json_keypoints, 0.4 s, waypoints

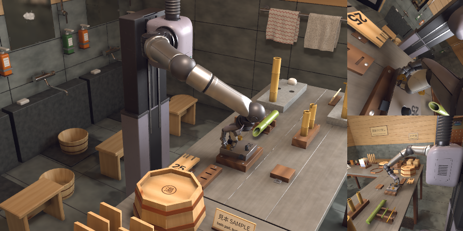R 442 -203 68, -1 0 -100, -96 28 1, 14, tips 14 26 103, 20 51 104, 5 55 105, -9 36 47. Base. Camera 1026 -1450 874, -50 74 -44, 83 56 0
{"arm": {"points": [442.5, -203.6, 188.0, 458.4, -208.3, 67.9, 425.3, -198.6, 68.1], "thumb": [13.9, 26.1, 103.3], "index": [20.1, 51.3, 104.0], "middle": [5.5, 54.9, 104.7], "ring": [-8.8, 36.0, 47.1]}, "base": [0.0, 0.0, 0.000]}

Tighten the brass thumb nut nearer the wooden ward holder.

{"arm": {"points": [441.9, -200.5, 188.5, 451.2, -203.9, 68.5, 432.3, -197.0, 68.5], "thumb": [18.7, 54.5, 89.3], "index": [17.7, 40.1, 99.6], "middle": [4.5, 39.6, 97.7], "ring": [-8.7, 35.5, 47.6]}, "base": [-0.1, 0.5, 0.000]}
